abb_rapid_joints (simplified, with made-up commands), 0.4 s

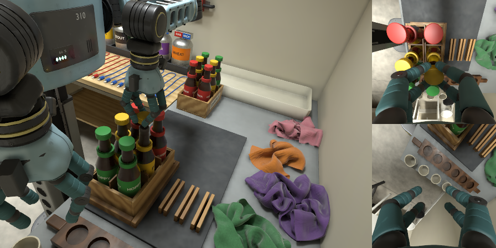R joints 96 74 -79 108 97 -105 -2, 430 -350 311, 0 0 -100, 81 59 0, 43, tips 18 -30 131, 19 29 131, -19 29 131, -19 -29 131. L joints 103 7 -91 93 -77 90 86, 392 -60 279, 0 0 -100, 100 1 0, 6, tips 21 9 129, 19 -13 130, -19 -13 130, -19 13 130. Torso joints 743. Base. Camera 651 -456 608, -28 76 -59, 90 42 11
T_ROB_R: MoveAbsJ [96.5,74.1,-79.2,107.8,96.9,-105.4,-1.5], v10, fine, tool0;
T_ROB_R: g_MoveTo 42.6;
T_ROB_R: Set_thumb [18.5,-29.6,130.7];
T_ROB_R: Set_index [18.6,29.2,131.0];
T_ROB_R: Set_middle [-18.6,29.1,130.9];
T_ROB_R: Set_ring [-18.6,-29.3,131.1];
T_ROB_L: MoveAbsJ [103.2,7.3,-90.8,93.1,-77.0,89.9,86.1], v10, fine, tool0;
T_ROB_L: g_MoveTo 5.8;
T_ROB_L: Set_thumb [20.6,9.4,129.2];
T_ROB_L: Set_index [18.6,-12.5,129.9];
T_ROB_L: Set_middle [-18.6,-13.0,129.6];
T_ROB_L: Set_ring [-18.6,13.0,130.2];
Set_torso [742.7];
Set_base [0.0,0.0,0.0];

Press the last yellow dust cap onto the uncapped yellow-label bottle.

T_ROB_R: g_MoveTo 42.5;
T_ROB_R: Set_index [18.6,29.1,131.0];
T_ROB_R: Set_middle [-18.6,29.2,130.9];
T_ROB_R: Set_ring [-18.6,-29.6,131.1];
T_ROB_L: MoveAbsJ [102.5,7.9,-91.4,94.0,-77.7,89.2,86.2], v20, fine, tool0;
T_ROB_L: g_MoveTo 0.0;
T_ROB_L: Set_thumb [18.1,0.6,125.0];
T_ROB_L: Set_index [18.6,2.5,122.9];
T_ROB_L: Set_middle [-18.6,1.9,123.3];
T_ROB_L: Set_ring [-18.6,-3.1,123.1];
Set_base [-0.1,-0.1,0.0];
